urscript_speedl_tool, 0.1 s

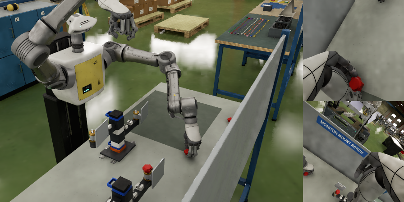R -102 316 1006, 0 100 -1, 86 0 -51, 22, tips 15 24 122, 17 78 123, 7 47 80, -11 43 71. L 194 919 1112, -5 99 16, -28 -17 94, 32, tips 15 -27 134, 26 -76 135, 6 -75 135, -11 -43 67. Base. Camera 940, 1 50 87, 100 -1 0

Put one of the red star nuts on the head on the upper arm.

speedl(in_tool([0.000, 0.000, 0.000, 0.00, 0.00, 0.00]), a=5) # right
rq_move(201) # right
set_thumb([0.000, 0.000, 0.000]) # right
set_index([0.000, 0.000, 0.000]) # right
set_middle([0.000, 0.000, 0.000]) # right
set_ring([0.000, 0.000, 0.000]) # right
speedl(in_tool([0.000, 0.000, 0.000, 0.00, 0.00, 0.00]), a=5) # left
rq_move(213) # left
set_thumb([0.004, -0.012, -0.010]) # left
set_index([0.000, 0.000, 0.000]) # left
set_middle([0.000, 0.000, 0.000]) # left
set_ring([0.000, 0.000, -0.012]) # left
set_base([0.000, 0.000, 0.00])
